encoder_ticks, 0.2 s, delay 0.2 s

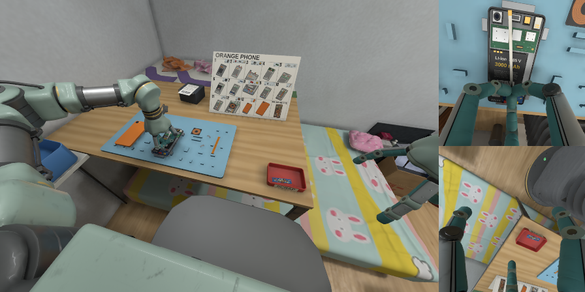R joints 113 67 -86 130 -113 130 109, 334 -308 198, 0 0 -100, 0 100 0, 142, tips 0 -82 147, 71 41 147, -71 41 147. L joints 100 63 -106 110 -119 98 -36, 448 352 40, 0 1 -100, 62 -79 0, 0, tips 0 8 133, 8 -5 133, -6 -4 132. Torso joints 247. Base. Camera 100 20 500, 64 17 -75, 26 -97 0
3330,2810,1074,3526,758,3524,3292,142,0,-82,147,71,41,147,-71,41,147,3187,2763,837,3297,699,3161,1643,0,0,8,133,8,-5,133,-6,-4,132,247,0,0,2048

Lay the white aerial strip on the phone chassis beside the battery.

3330,2810,1074,3525,758,3524,3292,142,0,-82,147,71,41,147,-71,41,147,3187,2772,836,3392,688,3162,1644,0,0,6,132,5,-2,131,-5,-3,131,247,0,0,2048
